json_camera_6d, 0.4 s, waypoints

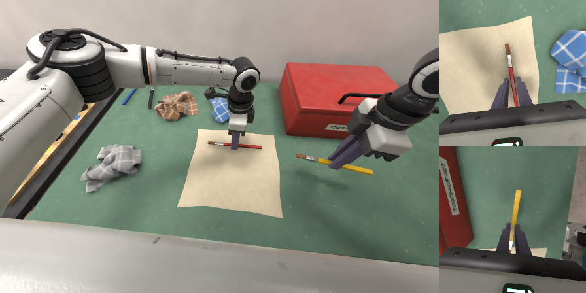R 322 43 431, 0 58 81, -29 78 -56, 13. L 54 -12 563, 0 59 81, 12 -80 58, 21. Base. Head 6 54. Camera 1268, 0 -58 -81
{"right": {"position": [0.322, 0.043, 0.431], "rotation": [0.958, 0.234, -0.166, -0.287, 0.780, -0.556], "gripper": 0.013}, "left": {"position": [0.054, -0.012, 0.563], "rotation": [-0.993, -0.096, 0.071, 0.119, -0.803, 0.584], "gripper": 0.021}, "base": [0.000, 0.000, 0.000], "head": [0.101, 0.949]}

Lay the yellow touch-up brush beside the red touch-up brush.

{"right": {"position": [0.322, 0.043, 0.431], "rotation": [0.958, 0.234, -0.166, -0.287, 0.780, -0.556], "gripper": 0.007}, "left": {"position": [0.054, -0.019, 0.552], "rotation": [-0.993, -0.096, 0.071, 0.119, -0.804, 0.583], "gripper": 0.020}, "base": [0.000, 0.000, 0.000], "head": [0.101, 0.949]}
